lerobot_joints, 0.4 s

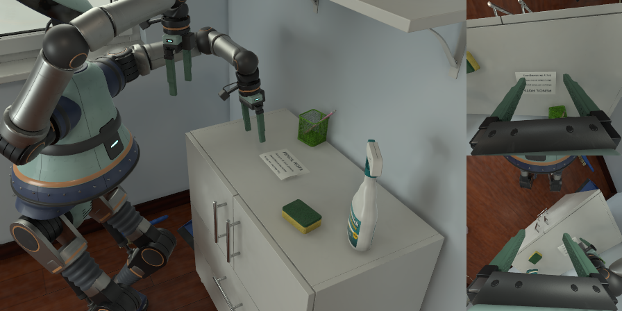R joints 145 -2 -106 69 -33 97 -114, 344 50 342, 0 0 -100, 0 100 0, 80. L joints 100 47 -91 96 91 -91 96, 492 233 117, 13 1 -99, -72 69 -9, 80. Torso joints 251. Camera 834 -921 846, -28 78 -56, 94 33 -1
{"right_j1.pos": 145.3, "right_j2.pos": -1.9, "right_j3.pos": -105.7, "right_j4.pos": 68.7, "right_j5.pos": -33.0, "right_j6.pos": 97.4, "right_j7.pos": -113.6, "right_grip.pos": 100, "left_j1.pos": 99.7, "left_j2.pos": 47.0, "left_j3.pos": -91.0, "left_j4.pos": 96.1, "left_j5.pos": 91.3, "left_j6.pos": -90.8, "left_j7.pos": 95.5, "left_grip.pos": 100, "t1.pos": 251.5}

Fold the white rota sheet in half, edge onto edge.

{"right_j1.pos": 145.3, "right_j2.pos": -1.9, "right_j3.pos": -105.8, "right_j4.pos": 68.7, "right_j5.pos": -33.1, "right_j6.pos": 97.4, "right_j7.pos": -113.6, "right_grip.pos": 100, "left_j1.pos": 103.3, "left_j2.pos": 52.1, "left_j3.pos": -89.8, "left_j4.pos": 106.5, "left_j5.pos": 91.7, "left_j6.pos": -91.7, "left_j7.pos": 101.0, "left_grip.pos": 100, "t1.pos": 251.2}
